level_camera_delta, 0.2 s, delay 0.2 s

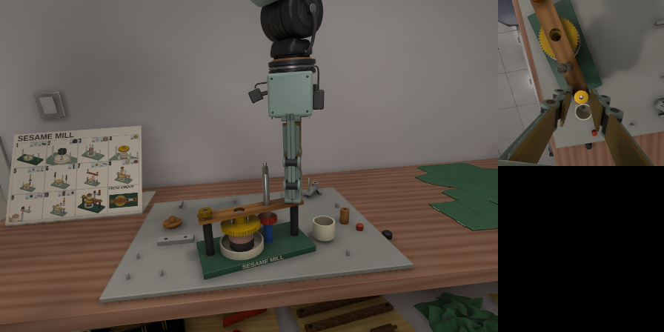R 84 228 552, 0 100 1, 22 -1 97, 36. Base. Camera 372, -2 30 95, 100 6 0

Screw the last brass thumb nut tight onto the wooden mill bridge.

R501500501499430499500 B500500500
